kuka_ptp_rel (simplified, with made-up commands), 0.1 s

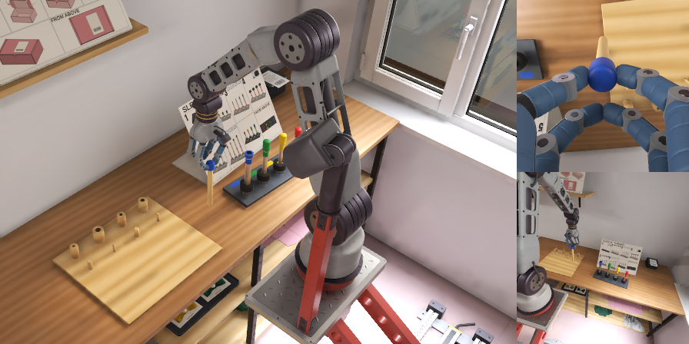R joints 1 16 121 0 44 -87, 689 -8 315, 0 1 -100, 8 100 1, 18, tips 18 -17 146, 18 17 146, -18 6 143, -18 -6 143. Torso joints 474. Base. Camera -217 962 1425, 45 -61 -65, -77 -64 6

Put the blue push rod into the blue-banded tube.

PTP_REL {A1 2.85, A2 -0.24, A3 -1.08, A4 -0.02, A5 1.32, A6 -2.84}
GRIP(3.6)
